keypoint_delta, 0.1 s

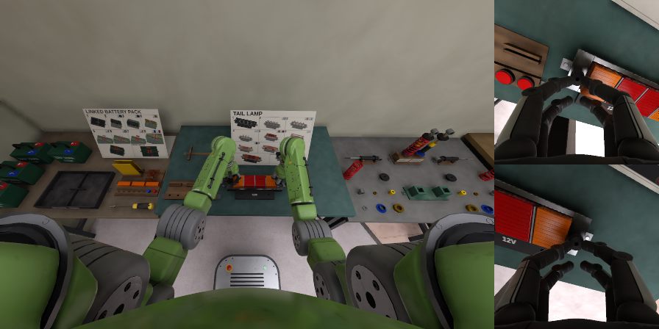R 174 750 388, 2 100 -4, 93 0 38, 12, tips 18 -13 146, 18 15 145, -18 13 145, -18 -13 145. L -83 749 391, 2 100 -4, 94 0 35, 10, tips 18 13 146, 18 -13 145, -18 -13 146, -18 13 146. Base. Head 0 57. Camera 819, 0 84 55, 100 0 0

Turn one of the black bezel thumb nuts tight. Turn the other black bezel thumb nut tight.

R500506501510499502489499493t500508497i500488496m500490497r500510497 L500507500505499498497499495t500500500i500499501m500501500r500500500 B500500500 E500499
